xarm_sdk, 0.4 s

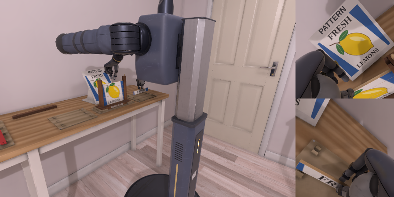R 486 -310 66, 0 0 -100, 100 -4 0, 0, tips 15 36 125, 17 54 126, 6 44 71, -10 41 63, -21 39 57. L 482 -29 208, 5 2 -100, -100 -1 -5, 6, tips 15 -32 125, 15 -61 126, 6 -43 74, -10 -41 66, -22 -39 60. Base. Camera -405 652 435, 61 -72 -33, -76 -65 2
right.set_servo_cartesian([486.4, -310.0, 66.3, 179.8, 0.1, 87.9])
right.set_gripper_position(0)
right.move_thumb(15.1, 36.5, 124.6)
right.move_index(16.7, 54.2, 126.1)
right.move_middle(6.3, 44.0, 70.7)
right.move_ring(-9.5, 40.6, 62.7)
right.move_little(-21.3, 39.2, 57.2)
left.set_servo_cartesian([481.7, -28.7, 208.2, -176.8, 0.9, -89.3])
left.set_gripper_position(50)
left.move_thumb(14.8, -31.7, 124.7)
left.move_index(15.4, -61.3, 125.6)
left.move_middle(5.8, -43.4, 74.4)
left.move_ring(-10.2, -40.6, 65.8)
left.move_little(-21.7, -39.2, 59.5)
base.move(0.0, 0.0, 0.0)

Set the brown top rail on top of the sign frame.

right.set_servo_cartesian([484.6, -302.0, 145.1, 179.8, 0.1, 87.5])
right.set_gripper_position(3)
right.move_thumb(15.3, 39.3, 123.7)
right.move_index(17.1, 50.6, 125.0)
right.move_middle(6.3, 43.9, 70.6)
right.move_ring(-9.6, 40.7, 62.5)
right.move_little(-21.0, 39.1, 57.6)
left.set_servo_cartesian([515.8, 28.2, 256.2, -175.7, 1.0, -88.8])
left.set_gripper_position(156)
left.move_thumb(14.8, -20.7, 124.7)
left.move_index(14.4, -73.3, 125.6)
left.move_middle(5.7, -43.4, 74.5)
left.move_ring(-10.2, -40.6, 65.4)
left.move_little(-21.2, -39.3, 58.7)
